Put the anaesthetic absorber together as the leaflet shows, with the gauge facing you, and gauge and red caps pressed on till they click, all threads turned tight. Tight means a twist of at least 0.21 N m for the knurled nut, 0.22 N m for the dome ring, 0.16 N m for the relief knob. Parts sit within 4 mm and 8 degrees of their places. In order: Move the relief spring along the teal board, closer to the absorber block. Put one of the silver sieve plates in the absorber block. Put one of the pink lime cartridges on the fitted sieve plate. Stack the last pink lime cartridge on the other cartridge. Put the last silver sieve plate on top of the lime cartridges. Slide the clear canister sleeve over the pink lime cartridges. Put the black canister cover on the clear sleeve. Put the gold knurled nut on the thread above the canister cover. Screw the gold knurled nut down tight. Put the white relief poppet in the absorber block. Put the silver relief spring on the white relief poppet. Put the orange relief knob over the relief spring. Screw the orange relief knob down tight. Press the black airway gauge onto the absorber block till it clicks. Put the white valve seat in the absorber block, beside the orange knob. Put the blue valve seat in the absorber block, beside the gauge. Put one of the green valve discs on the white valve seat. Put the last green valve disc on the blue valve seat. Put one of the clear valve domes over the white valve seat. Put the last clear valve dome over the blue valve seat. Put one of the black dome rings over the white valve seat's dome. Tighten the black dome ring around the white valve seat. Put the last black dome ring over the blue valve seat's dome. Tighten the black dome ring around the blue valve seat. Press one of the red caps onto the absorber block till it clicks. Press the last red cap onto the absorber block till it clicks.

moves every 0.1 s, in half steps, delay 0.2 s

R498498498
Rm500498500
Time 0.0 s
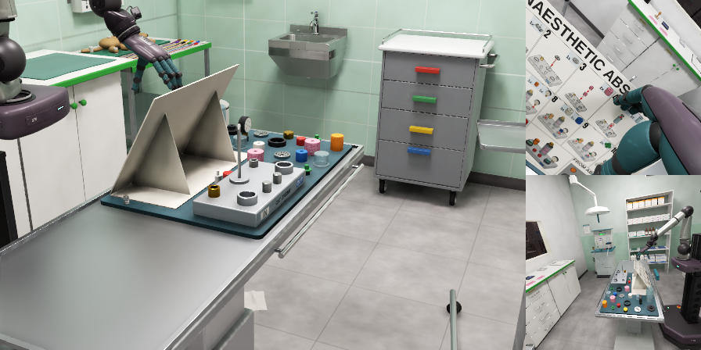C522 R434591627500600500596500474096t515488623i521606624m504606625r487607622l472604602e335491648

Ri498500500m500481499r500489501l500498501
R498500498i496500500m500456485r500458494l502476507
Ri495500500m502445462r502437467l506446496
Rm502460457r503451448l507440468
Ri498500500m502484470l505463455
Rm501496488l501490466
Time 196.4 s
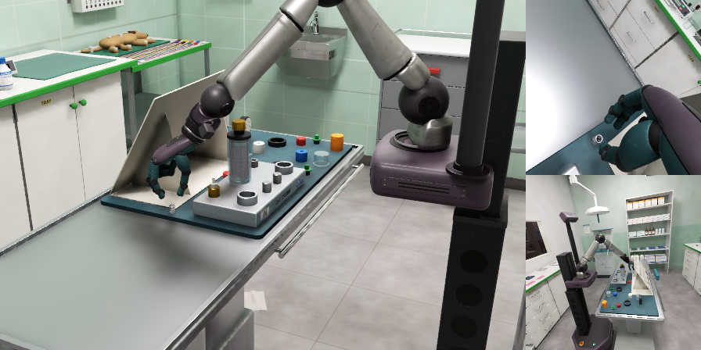C522 R448639576500600500401500489027t515526624i524568626m506568625r490540566l478539560e536526600

R501498502
hold
R502498503
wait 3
R503512501i500499500
R503526501501502502500t501505499i499496499m500498499r500500499l500500499
R504534499t500502500i500498500m500498500r500501500l501500500
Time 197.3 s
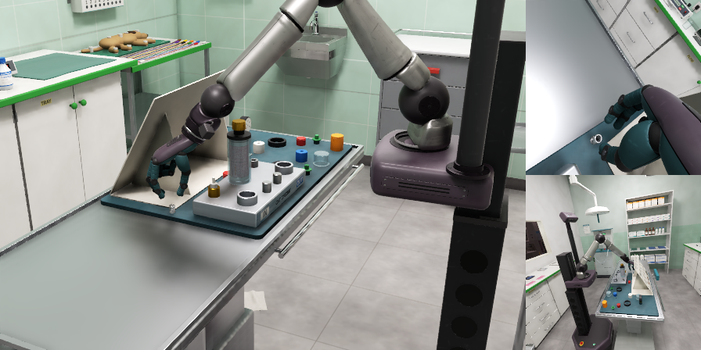C522 R448639576500600500401500489027t515526624i524568626m506568625r490540566l478539560e536526600

R504532499t501503500i500498500l501500500
R503528501t501506498i500497499m500497499r500501498l500501498
R504526502t500499500i500501500m500499500r500499500l500501500
R503518501i500501500r500499501l500500501
hold
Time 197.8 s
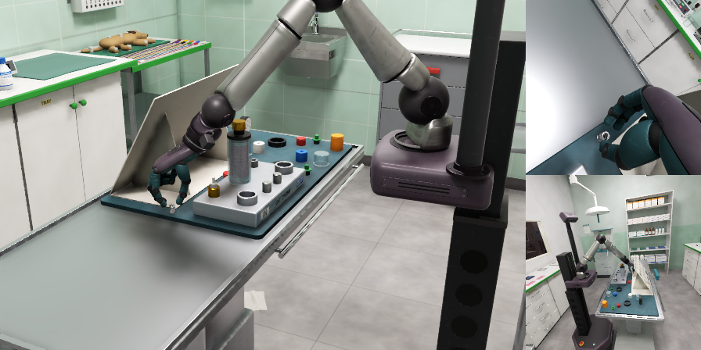C522 R448646576500600500401500490017t516532623i524563625m506565624r490541565l479539558e533529594

hold
R503500501
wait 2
Rt500504500i500496500m500496500
hold
Rt500504500i500496500m500496500
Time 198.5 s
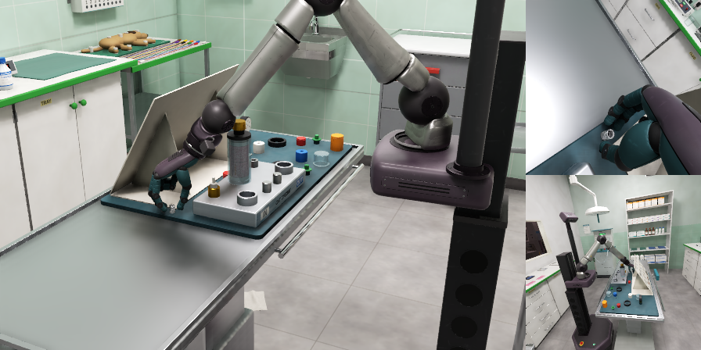C522 R448648576500600500401500490022t515528624i524565625m506565625r490540566l479539560e533530593

Rt500503500i500495500m500496500
Rt500503500m500496500
Rt500503500i500495500m500496500
Rt500504500i500495500m500496500
Rt500499500i500499500m500495500
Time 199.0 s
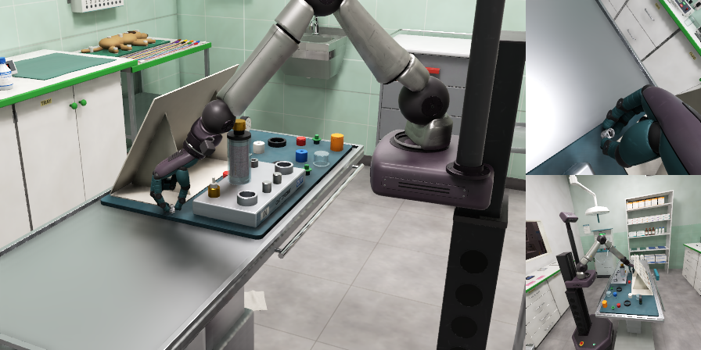C522 R448648576500600500401500490009t515534624i524558626m506558625r490540566l479539560e533530593

Ri500501500m500498500
Rt500506498i499497499m500499499r500500499l500500499
Rt500510498i499495499r500500497l500500497
Rt500506499i499496499m500500499
Rm500499499r500500497l501500497
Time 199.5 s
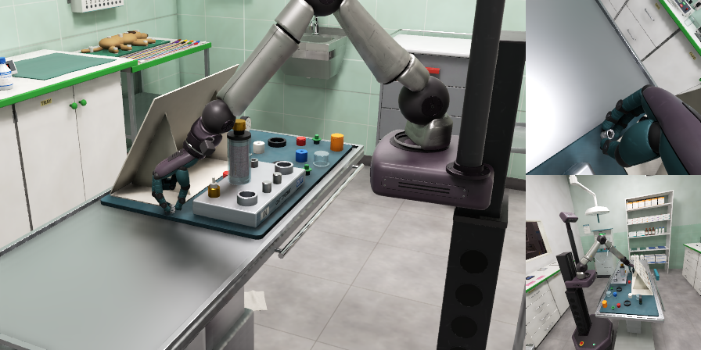C522 R448648576500600500401500490007t515534624i524556626m506556625r490540566l479539559e533530593

Rt501505499m500497499r500500497
Rt502506498l501501498
Ri499496498r500501498l500501498
Rt501507498m500498499r500501498
Rl500501498
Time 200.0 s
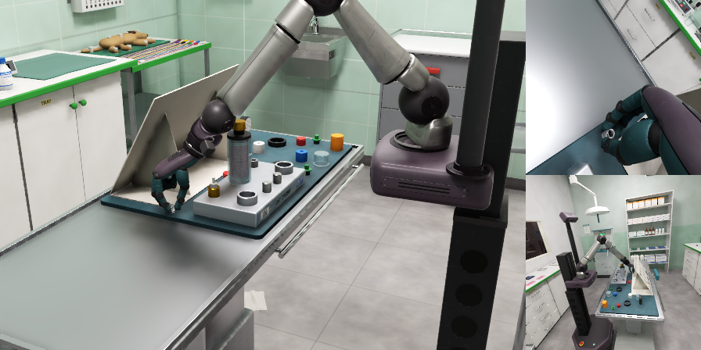C522 R448648576500600500401500490006t515535624i524556626m506556625r490540561l479540555e533530593

R503496501r499501498
R503484501
R506468501i499495499
R518448502r500501499l500500499
R535432503
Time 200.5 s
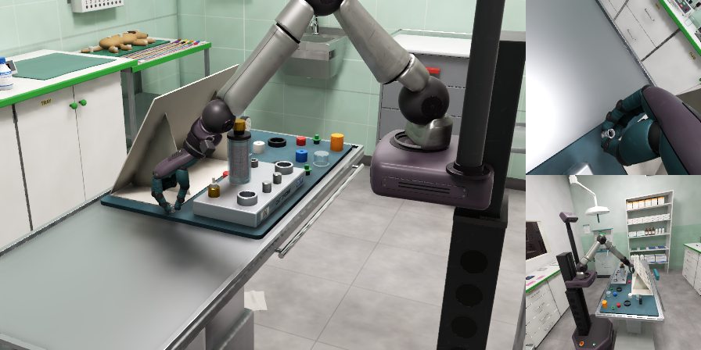C522 R448646576500600500401500490006t515535624i524556626m506556625r490541559l479541553e534529594

R559416506500498500500
R580408509
R594408512t501508498m500497499r500501499e604432537
R599418509500500500500i499495498e605438529
R585450506r500501499l500501499
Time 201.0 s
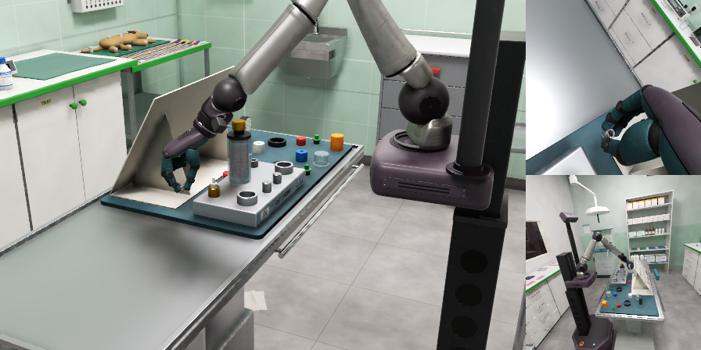C522 R458631577499600500401499489006t515535624i524556626m506556625r490542558l478541552e549516600

R567482504m500497498
R542502501t502508497r500500499
hold
hold
hold
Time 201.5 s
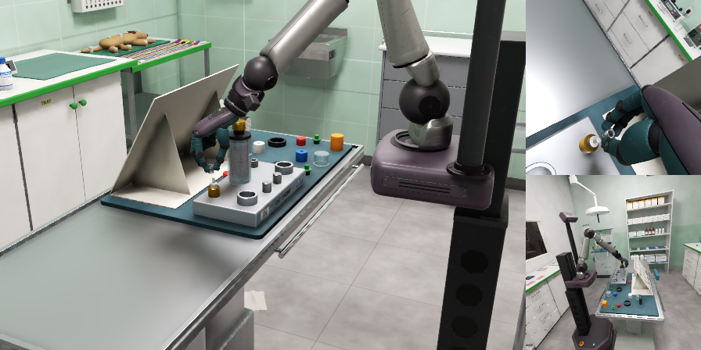C522 R473624578499600500401499489006t515535624i524556626m506556625r490543556l478542551e561510600

hold
R504504502
R504512502
R504516502
R503518501
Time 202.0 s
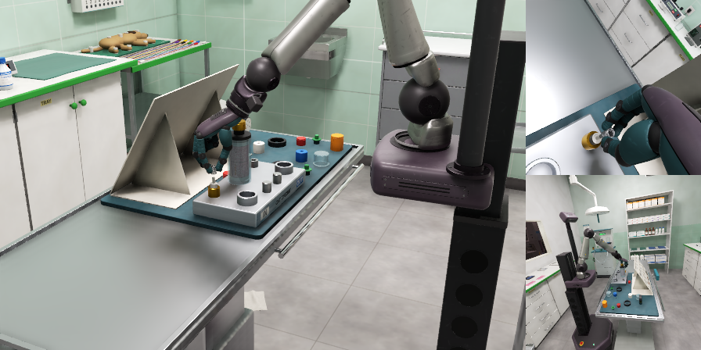C522 R473625578499600500401499489006t515535624i524556626m506555625r490543556l478542551e560510600

R503518501
R503520501
R504514502
R503508501
hold
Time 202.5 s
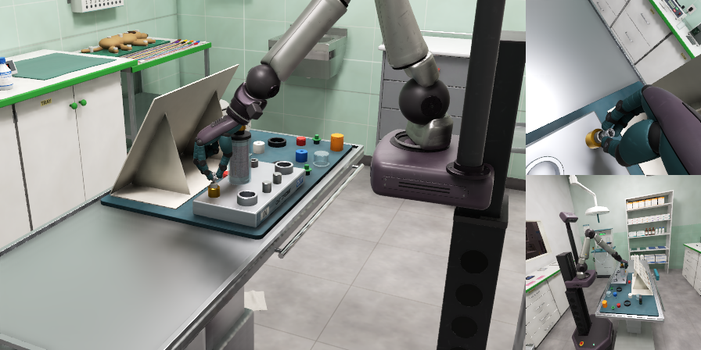C522 R473629578499600500401499489006t515535624i524556626m506555625r490543556l478542551e558511596

hold
hold
Rt501506499i499496499m500498500
R503498501500498500500t500502500i500499500m500499500
Rt500499500i500501500m500501500
